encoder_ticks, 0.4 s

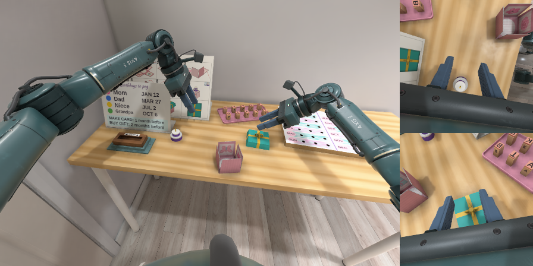R joints 62 31 -43 61 -86 76 -58, 632 -161 92, 22 71 -67, 96 -28 1, 44. L joints 88 21 -72 56 -82 87 -58, 610 94 163, 4 -41 -91, -100 3 -6, 44. Torso joints 275. Base. Camera 114 10 453, 76 9 -64, 12 -99 0
2756,2397,1554,2740,1065,2911,1385,44,3051,2292,1228,2690,1110,3043,1393,44,275,0,0,2048

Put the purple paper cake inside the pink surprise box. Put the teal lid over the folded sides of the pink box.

2756,2397,1554,2740,1065,2911,1385,44,3017,2314,1179,2647,1068,3067,1224,44,275,0,0,2048
